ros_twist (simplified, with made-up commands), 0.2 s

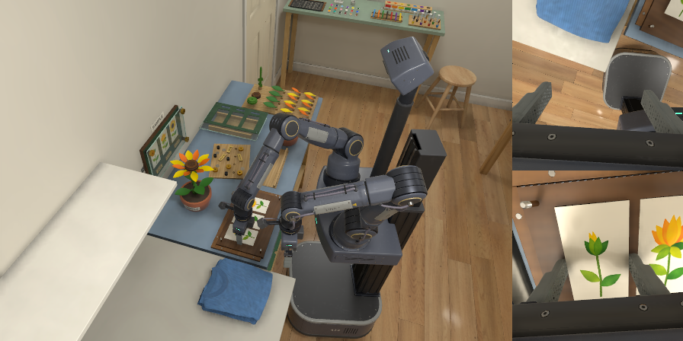R 480 118 28, 0 0 -100, -26 -97 0, 75. L 321 321 253, 0 0 -100, 0 -100 0, 110. Base. Camera 418 1011 1335, 1 -69 -72, -100 -4 2

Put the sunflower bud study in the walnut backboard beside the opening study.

right_twist: {linear: {x: 0.000, y: 0.001, z: -0.013}, angular: {x: -0.01, y: 0.01, z: 0.00}}
right_gripper: {position: 0.090}
left_twist: {linear: {x: 0.000, y: 0.000, z: 0.000}, angular: {x: 0.00, y: 0.00, z: 0.00}}
left_gripper: {position: 0.110}
cmd_vel: {linear: {x: 0.000, y: 0.000}, angular: {z: 0.00}}
